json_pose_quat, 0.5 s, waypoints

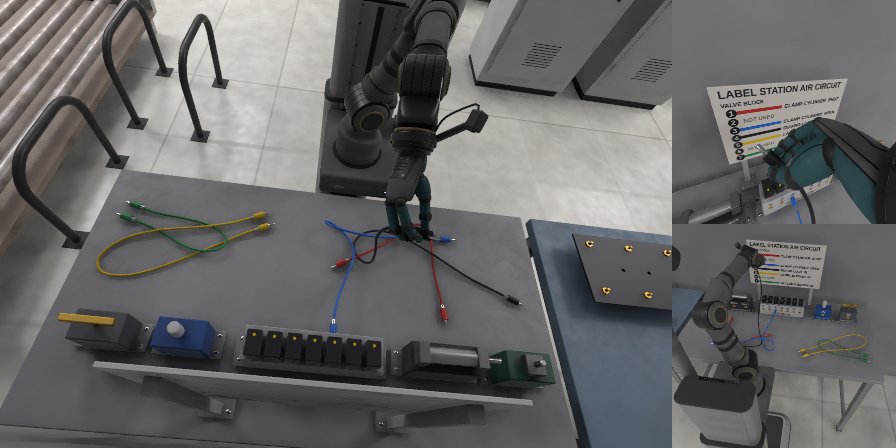R 535 57 394, 45 49 -75, 73 -68 0, 10, tips 13 28 104, 19 51 105, 5 51 104. Base. Camera 804 -96 825, -52 6 -85, -7 99 11
{"arm": {"position": [0.535, 0.057, 0.394], "rotation": [0.142, -0.856, -0.375, -0.327], "gripper": 0.010, "thumb": [0.013, 0.028, 0.104], "index": [0.019, 0.051, 0.105], "middle": [0.005, 0.051, 0.104]}, "base": [0.000, 0.000, 0.000]}

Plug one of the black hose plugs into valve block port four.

{"arm": {"position": [0.479, -0.109, 0.352], "rotation": [0.071, -0.921, -0.201, -0.326], "gripper": 0.000, "thumb": [0.015, 0.046, 0.097], "index": [0.018, 0.042, 0.102], "middle": [0.005, 0.043, 0.100]}}
